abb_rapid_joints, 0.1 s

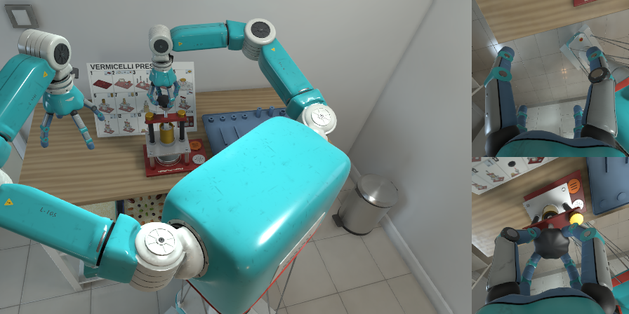R joints 107 41 -91 77 -67 85 65, 516 -122 303, -1 0 -100, -99 17 1, 47, tips 0 -29 122, 31 0 122, 0 31 122, -29 0 122. L joints 98 57 -60 93 -72 109 -28, 449 207 409, 0 0 -100, 0 -100 0, 126, tips 0 73 123, 73 0 123, 0 -73 123, -73 0 123. Torso joints 483. Base. Camera -186 401 973, 39 -56 -73, -73 -67 12
T_ROB_R: MoveAbsJ [106.8,40.6,-90.5,77.0,-66.7,85.0,64.6], vmax, fine, tool0;
T_ROB_R: g_MoveTo 46.8;
T_ROB_R: Set_thumb [0.0,-28.7,122.1];
T_ROB_R: Set_index [30.7,0.0,122.2];
T_ROB_R: Set_middle [0.0,31.5,122.5];
T_ROB_R: Set_ring [-29.3,0.0,122.1];
T_ROB_L: MoveAbsJ [98.1,56.5,-59.9,92.6,-71.7,109.3,-27.9], vmax, fine, tool0;
T_ROB_L: g_MoveTo 126.1;
T_ROB_L: Set_thumb [0.0,72.7,123.1];
T_ROB_L: Set_index [72.8,0.0,123.1];
T_ROB_L: Set_middle [0.0,-72.8,123.1];
T_ROB_L: Set_ring [-72.8,0.0,123.1];
Set_torso [483.0];
Set_base [0.0,0.0,0.0];

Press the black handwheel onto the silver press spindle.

T_ROB_R: g_MoveTo 31.9;
T_ROB_R: Set_thumb [0.0,-0.6,108.0];
T_ROB_R: Set_index [-13.3,4.0,92.2];
T_ROB_R: Set_middle [2.0,-13.5,91.5];
T_ROB_R: Set_ring [10.8,4.0,97.1];
Set_base [0.2,0.0,0.0];
